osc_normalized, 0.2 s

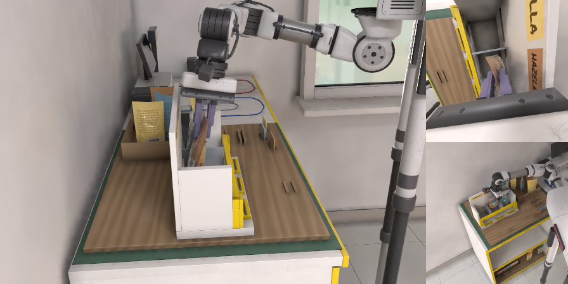R 564 470 171, 10 22 -97, 88 43 19, 12. Base. Camera 231 1289 527, 32 -86 -40, -94 -34 -3

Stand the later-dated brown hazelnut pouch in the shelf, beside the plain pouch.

[-0.002, 0.001, -0.079, 0.000, 0.000, 0.000, 0.81, 0.000, 0.000, 0.000]
